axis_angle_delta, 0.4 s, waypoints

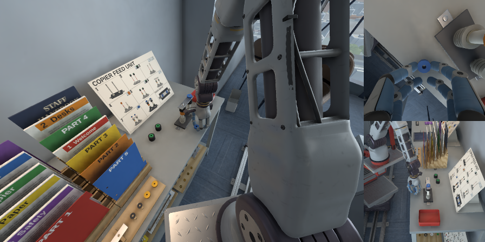R 757 9 30, 1 0 -100, 98 21 1, 22, tips 18 -19 146, 18 19 147, -18 13 145, -18 -12 145. Head -9 47. Camera 307 177 574, 67 -11 -73, -16 -99 0

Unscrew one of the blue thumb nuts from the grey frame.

position: -0.1 -0.1 -1.6; rotation: 0.01 0.01 -1.00 3.9; gripper: 2.2; thumb: 0.0 0.0 0.0; index: 0.0 0.1 0.0; middle: 0.0 0.0 -0.1; ring: 0.0 0.0 0.0
head: -0.2 0.0
